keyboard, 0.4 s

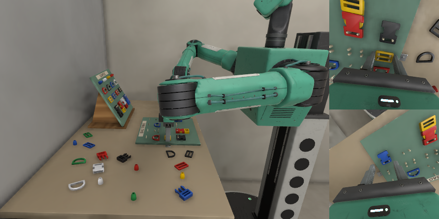R 90 370 1086, 0 100 -1, -31 -1 -95, 52. L 25 430 855, -1 100 -1, -1 -1 -100, 48. Base. Camera 453, 1 33 95, 100 -2 0

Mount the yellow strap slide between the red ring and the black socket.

R> z19 L> z15
